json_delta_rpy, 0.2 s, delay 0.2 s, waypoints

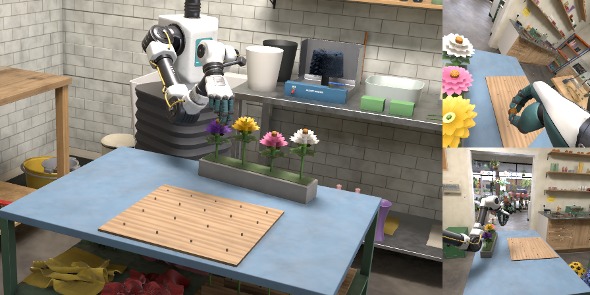R 571 -353 1138, 4 -2 -100, 91 -40 5, 8, tips 15 34 124, 24 57 125, 6 57 125, -10 44 56, -22 42 51. Base. Camera 1974 -1708 1702, -68 66 -32, 68 73 6

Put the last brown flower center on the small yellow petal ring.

{"arm": {"position": {"x": -3.7, "y": 98.9, "z": 10.0}, "rotation": {"roll": 0.0, "pitch": 0.1, "yaw": 0.3}, "grip": 0.00, "thumb": {"thumb_x": 1.3, "thumb_y": 18.7, "thumb_z": -6.9}, "index": {"index_x": -2.0, "index_y": -8.9, "index_z": -3.2}, "middle": {"middle_x": -0.7, "middle_y": -9.8, "middle_z": -4.8}, "ring": {"ring_x": -0.1, "ring_y": 0.2, "ring_z": -0.3}, "little": {"little_x": 0.7, "little_y": -0.5, "little_z": -0.2}}, "base": {"forward": 0.3, "left": 0.5, "turn_left": 0.0}}
